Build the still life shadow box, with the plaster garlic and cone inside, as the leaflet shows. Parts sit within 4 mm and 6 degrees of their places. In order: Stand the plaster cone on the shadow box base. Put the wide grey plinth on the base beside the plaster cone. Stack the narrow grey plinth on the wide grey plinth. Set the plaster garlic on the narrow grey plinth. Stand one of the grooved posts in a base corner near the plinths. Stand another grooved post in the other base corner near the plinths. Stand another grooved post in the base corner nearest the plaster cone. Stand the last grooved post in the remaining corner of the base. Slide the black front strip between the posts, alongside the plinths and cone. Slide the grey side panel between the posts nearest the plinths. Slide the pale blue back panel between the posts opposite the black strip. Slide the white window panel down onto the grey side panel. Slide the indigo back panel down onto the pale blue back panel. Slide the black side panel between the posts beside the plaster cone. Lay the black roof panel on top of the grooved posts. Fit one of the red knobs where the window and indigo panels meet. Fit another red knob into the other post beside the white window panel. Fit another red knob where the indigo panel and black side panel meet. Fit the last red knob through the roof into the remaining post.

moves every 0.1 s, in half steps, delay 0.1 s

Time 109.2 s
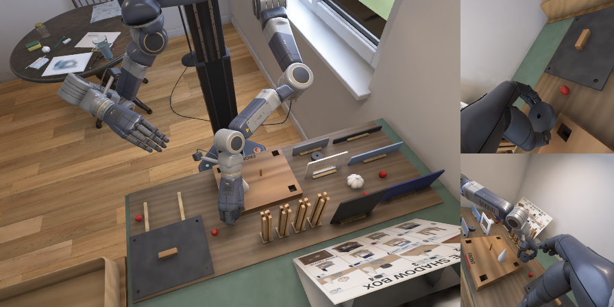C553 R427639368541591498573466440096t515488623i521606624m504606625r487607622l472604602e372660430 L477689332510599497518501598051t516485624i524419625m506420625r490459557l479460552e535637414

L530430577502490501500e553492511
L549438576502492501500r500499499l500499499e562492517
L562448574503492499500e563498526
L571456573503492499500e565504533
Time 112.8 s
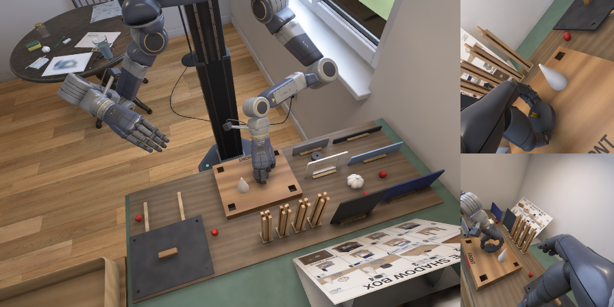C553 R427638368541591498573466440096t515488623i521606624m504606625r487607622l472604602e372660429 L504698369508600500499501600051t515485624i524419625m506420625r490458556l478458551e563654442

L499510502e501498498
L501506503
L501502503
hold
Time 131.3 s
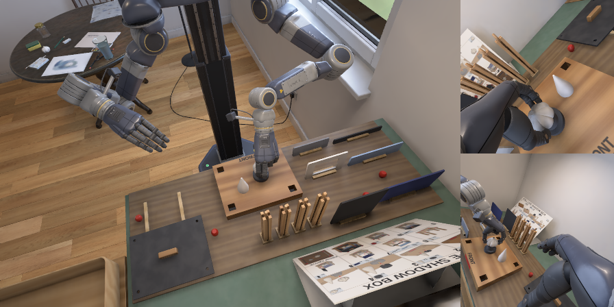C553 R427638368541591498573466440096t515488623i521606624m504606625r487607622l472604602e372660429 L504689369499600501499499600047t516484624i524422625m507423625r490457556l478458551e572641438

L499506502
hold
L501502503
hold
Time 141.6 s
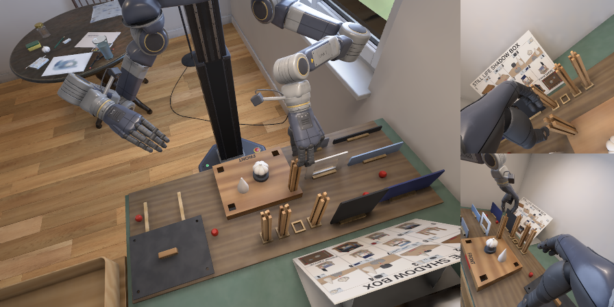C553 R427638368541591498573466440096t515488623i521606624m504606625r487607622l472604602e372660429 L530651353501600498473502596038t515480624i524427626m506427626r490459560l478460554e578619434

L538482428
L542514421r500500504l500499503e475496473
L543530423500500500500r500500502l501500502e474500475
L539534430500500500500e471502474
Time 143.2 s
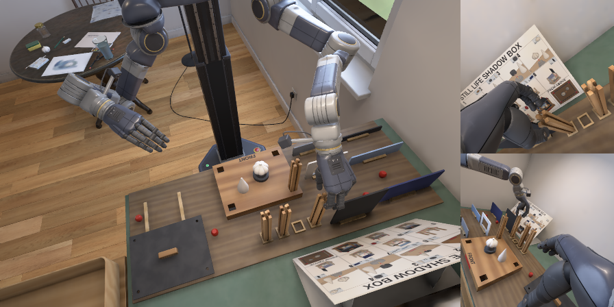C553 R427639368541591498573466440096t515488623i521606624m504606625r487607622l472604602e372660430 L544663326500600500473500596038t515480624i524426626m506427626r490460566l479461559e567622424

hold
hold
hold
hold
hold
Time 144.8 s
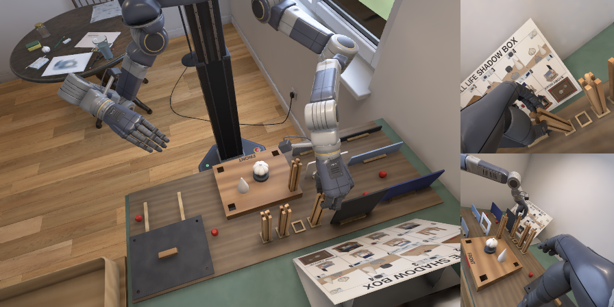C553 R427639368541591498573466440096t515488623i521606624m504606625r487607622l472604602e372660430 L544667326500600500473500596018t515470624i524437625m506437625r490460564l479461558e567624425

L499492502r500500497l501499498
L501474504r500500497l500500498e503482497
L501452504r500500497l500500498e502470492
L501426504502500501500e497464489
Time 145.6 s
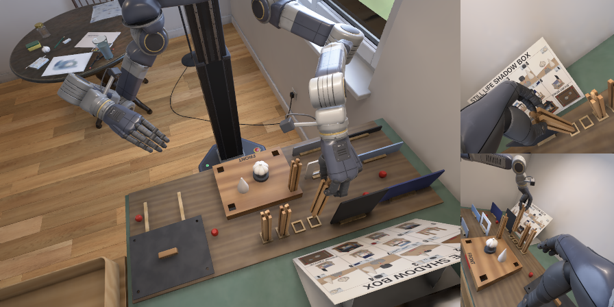C553 R427639368541591498573466440096t515488623i521606624m504606625r487607622l472604602e372660430 L544646327498600501473499596018t515470624i525438625m506437625r490459558l479459552e568613423

L493392527503500503500e496446499
L492398539503500503500e499448502
L488402551503500505500r499499499e504454508
L484412564503500505500e510460514
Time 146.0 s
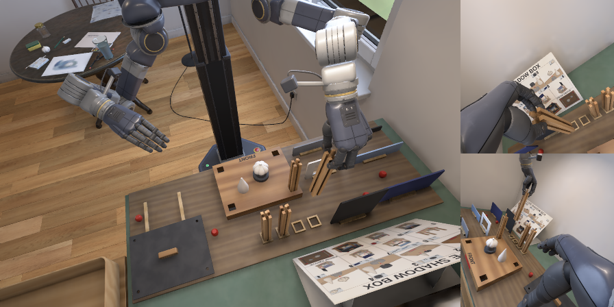C553 R427639368541591498573466440096t515488623i521606624m504606625r487607622l472604602e372660429 L542622332495600503473496596018t515470624i525438625m506437625r490459557l478459552e568601423

L479428579e519468521
L475452593503500503500e528484530
L472474600503500505500e533498534
L473498605505500506500e537512537
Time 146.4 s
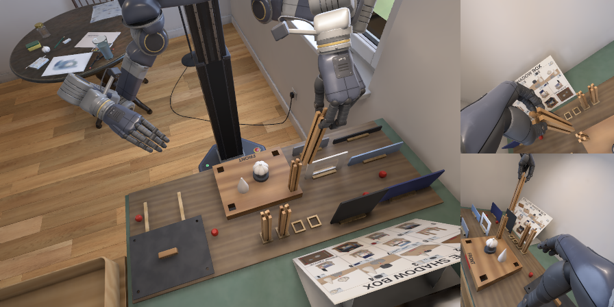C553 R427638368541591498573466440096t515488623i521606624m504606625r487607622l472604602e372660429 L537607349493600504473494596018t515470624i525438625m506437625r490458556l478458551e573594428

L473516605505500506500e539510544
L473536598e539512548
L475554591503500505500e539510554
L477572579505500506500e534516551
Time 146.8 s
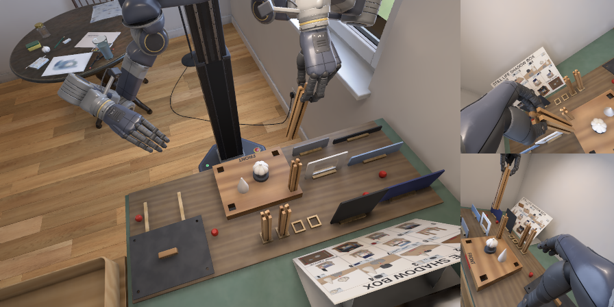C553 R427639368541591498573466440096t515488623i521606624m504606625r487607622l472604602e372660429 L531610371490599505473492596018t515470624i525438625m506437625r490458556l478458551e581596438

L481588565505500506500e528536543
L486598550505502506500e523556534
L491602535503502505500
L495604523503500505500
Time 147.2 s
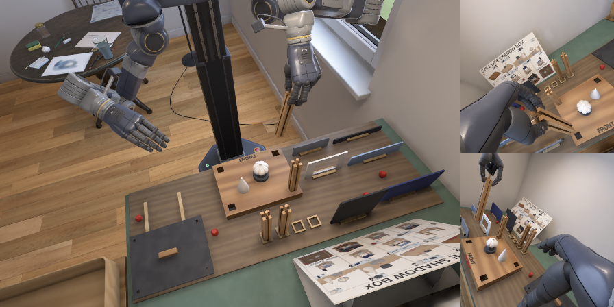C553 R427638368541591498573466440096t515488623i521606624m504606625r487607622l472604602e372660429 L527628385486599508473489596018t515470624i525438625m506437625r490458556l478458551e588603448

L497602516503500505500
L497590510
L498570508
L499544504500500500500
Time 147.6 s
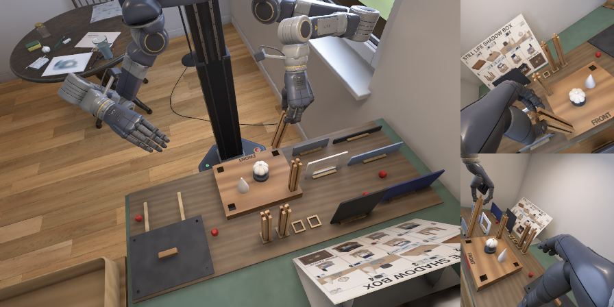C553 R427638368541591498573466440096t515488623i521606624m504606625r487607622l472604602e372660429 L526650388483598509474487596018t515470624i525438625m506437625r490458556l478458551e589619454

hold
L499502502
L501498503
hold
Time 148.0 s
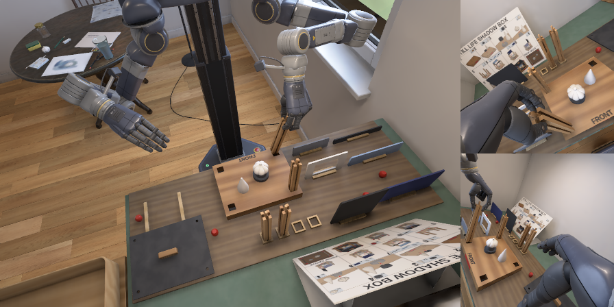C553 R427638368541591498573466440096t515488623i521606624m504606625r487607622l472604602e372660429 L526656389483598509474486596018t515470624i525438625m506437625r490458556l478458551e589622455

L501502503500498500500
L502510501
L504512499500498500500
L506506500
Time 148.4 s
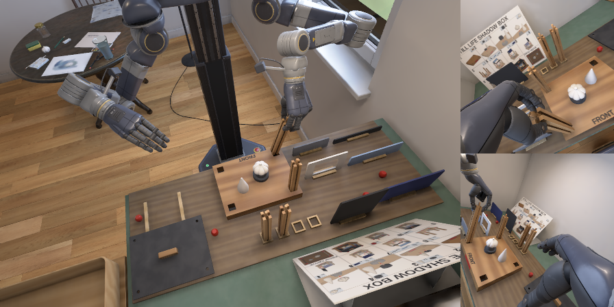C553 R427638368541591498573466440096t515488623i521606624m504606625r487607622l472604602e372660429 L526658388483598509473486595018t515470624i525438625m506437625r490458556l478458551e589623455

L506502500
L509500499
L509500499
L507500498
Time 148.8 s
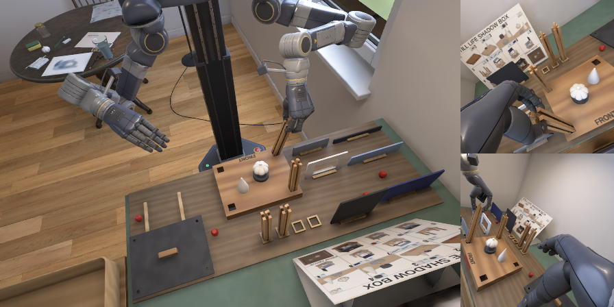C553 R427638368541591498573466440096t515488623i521606624m504606625r487607622l472604602e372660429 L528658388483598509473486595018t515470624i525438625m506437625r490458556l478458551e589624456

L499500502499500497500
L489500507496500492500
L476500516492500487500
L466502521489500482500t504471488i496517494m499515492r500499499l500500499
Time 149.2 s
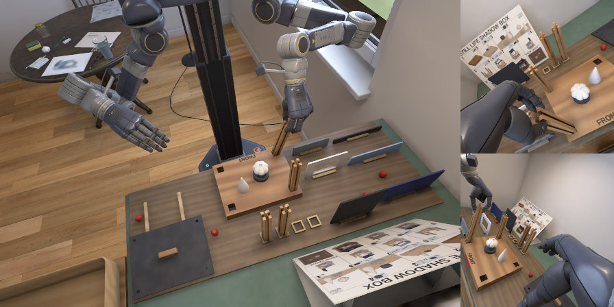C553 R427638368541591498573466440096t515488623i521606624m504606625r487607622l472604602e372660429 L527659388487599507472489595017t515469624i525438625m506437625r490458556l478458551e589624455

L464502522489500482500
L466500521490500484500
L476500516493500489500
L491502508497500495500
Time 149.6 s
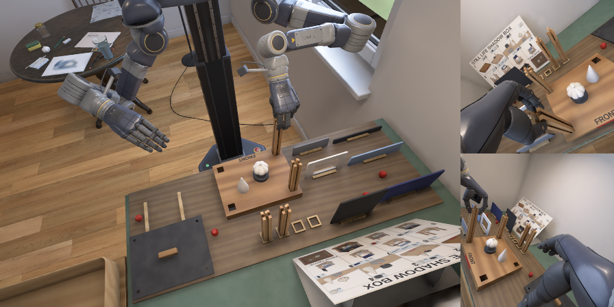C553 R427638368541591498573466440096t515488623i521606624m504606625r487607622l472604602e372660429 L520659392499600500472500596017t515470624i523437625m506437625r490457556l478458551e586621447

hold
hold
L501498503
L499506502
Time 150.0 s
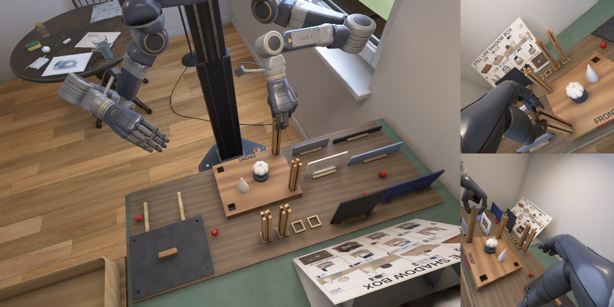C553 R427638368541591498573466440096t515488623i521606624m504606625r487607622l472604602e372660429 L519659392500600499472501596017t515470624i523437625m506437625r490457556l478458550e585621445

L499520502
L499528504
L501528504
L501522504e499504504
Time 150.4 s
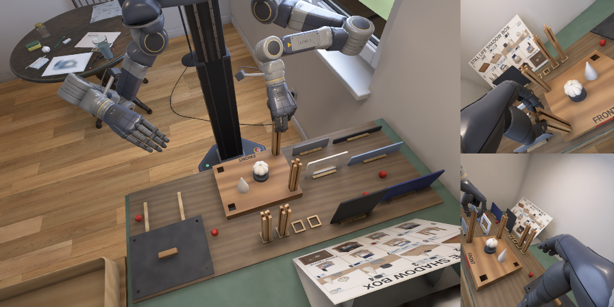C553 R427638368541591498573466440096t515488623i521606624m504606625r487607622l472604602e372660429 L519664392500600500472500596017t515470624i523437625m506437625r490457556l478458550e585623446

hold
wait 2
L501500503t501485495i499509497m500508497
Lt500501500i500501500m500501500
L501498503t500501500i500498500m500498500
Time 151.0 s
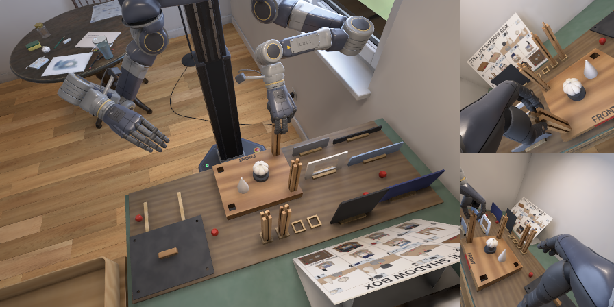C553 R427639368541591498573466440096t515488623i521606624m504606625r487607622l472604602e372660429 L519666392500600499472501596018t515470624i523437625m506437625r490457556l478458550e585624447

L501494503t500502500i500497500m500497500
L499472502t500502500i500496500m500496500
L499446502t500507500i500492500m500492500r500501502l500501501
L499426497t500507500i500492500r500502506l501502505
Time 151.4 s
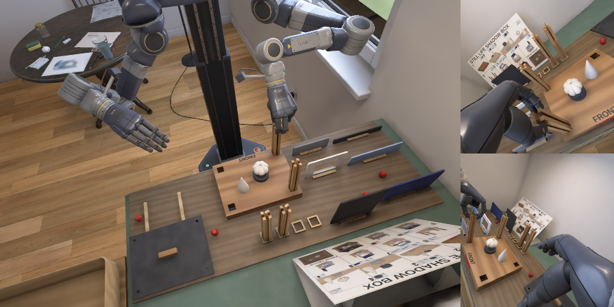C553 R427638368541591498573466440096t515488623i521606624m504606625r487607622l472604602e372660429 L519663392500600499472501596024t515473624i523434626m506434625r490457556l478458550e585623446

L497416489r500501504l501501504e492454472
L491424462r500503504l501502504e485452462
L487442435i501500500r500501505l500501504e473458454
L483468415
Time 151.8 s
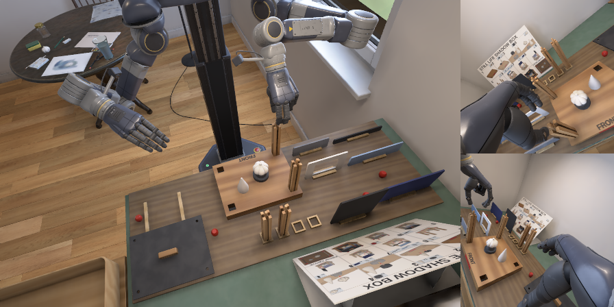C553 R427638368541591498573466440096t515488623i521606624m504606625r487607622l472604602e372660429 L519647388500600499472501596038t514480624i523427626m506427625r490459560l478460555e583614440

L482488406500500500500l500499503
L482502404r500500502l501500502
L482510404e461496458
L482514404r500500501e458498459
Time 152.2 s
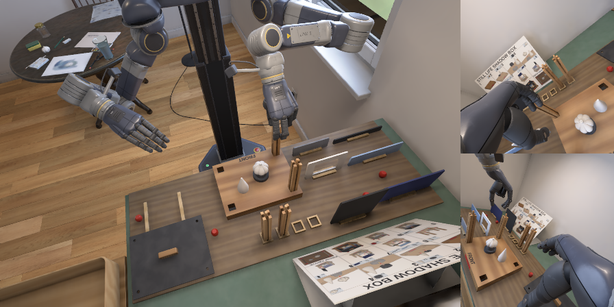C553 R427639368541591498573466440096t515488623i521606624m504606625r487607622l472604602e372660429 L514643368500600501472499596038t515480624i524427626m506427625r490460565l478461559e575610429

L484516405e451498457
L482516404
L482516404
L484518405
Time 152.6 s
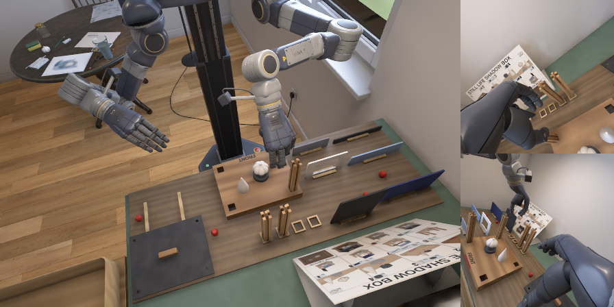C553 R427639368541591498573466440096t515488623i521606624m504606625r487607622l472604602e372660429 L510646346500600501472499596038t515480624i524427626m506427625r490460566l479461560e564610420

L483518407498500499500e432498464
L485518409e427492466
L487518416
L490522438
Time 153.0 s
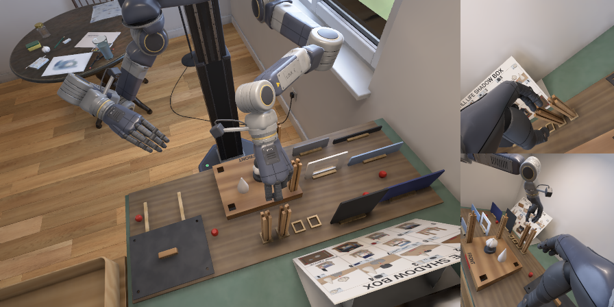C553 R427638368541591498573466440096t515488623i521606624m504606625r487607622l472604602e372660429 L506650325500600501472499596038t515480624i524427626m506427625r490460566l479461560e549609411

L494524460
L501516484
hold
hold
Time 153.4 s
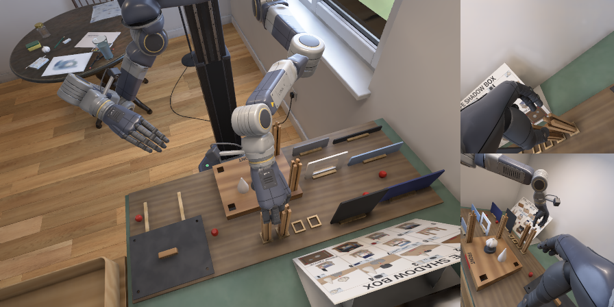C553 R427639368541591498573466440096t515488623i521606624m504606625r487607622l472604602e372660429 L504654315500600501472499596038t515480624i524427626m506427625r490460566l479461560e538610408

hold
L501528503
L502554501
L502558501499502502500
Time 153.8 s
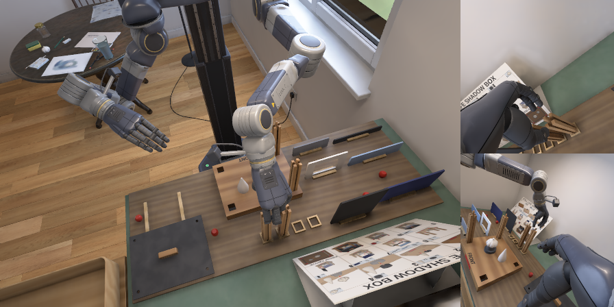C553 R427638368541591498573466440096t515488623i521606624m504606625r487607622l472604602e372660429 L504656315500600500472500596038t515480624i524427626m506427625r490460566l479461560e539611408

L503548503
L505528506
hold
L501498503
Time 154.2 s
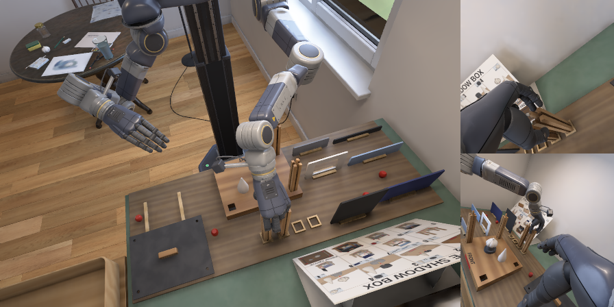C553 R427639368541591498573466440096t515488623i521606624m504606625r487607622l472604602e372660429 L505667315500600500473500596038t515480624i524427626m506427625r490460566l479461560e539617409

hold
hold
Lt500496500i500505500m500504500
Lt500489500i500513500m500512500
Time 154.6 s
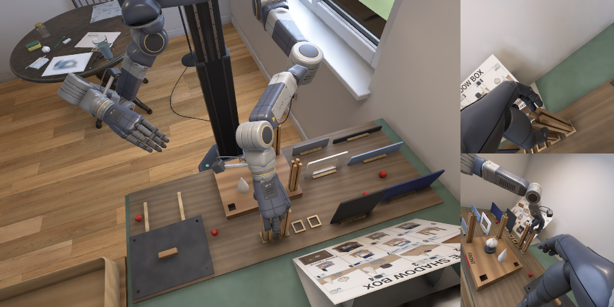C553 R427639368541591498573466440096t515488623i521606624m504606625r487607622l472604602e372660429 L504667315500600500473500596038t515480624i524427626m506427625r490460566l479461560e539617409

Lt500489500i500513500
Lt500490501i500507500m500511500
Lt501501500m500501500
Lt502489496i498507497m500504497r500500499l500499499
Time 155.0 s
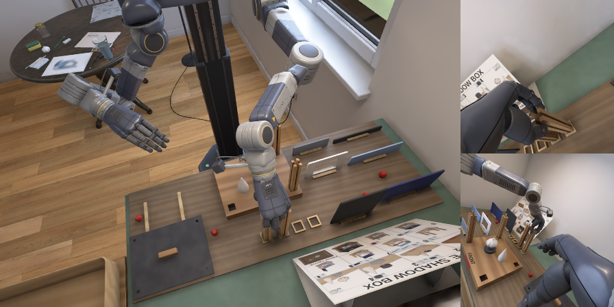C553 R427639368541591498573466440096t515488623i521606624m504606625r487607622l472604602e372660429 L505667314500600500473500596021t514473625i524438626m506437626r490460566l479461560e539617409

Lt503477491i498512495m500509494r500500497l500500497
Lt503468487i497515494m500513493l501500497
Lt503470488r500500497l501500497
L501494504i497516495m499513495r500500497l501499497
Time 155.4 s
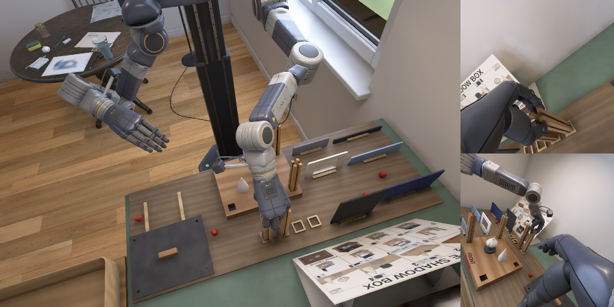C553 R427639368541591498573466440096t515488623i521606624m504606625r487607622l472604602e372660429 L505667314500600500473500596018t515471624i524439625m506438624r490460564l479461557e539617409

L501486504
L503468505i498516494m499514494r500500497l500500498
L499452510497500501500r500499497l500500498e509474499
L483444528495500503500
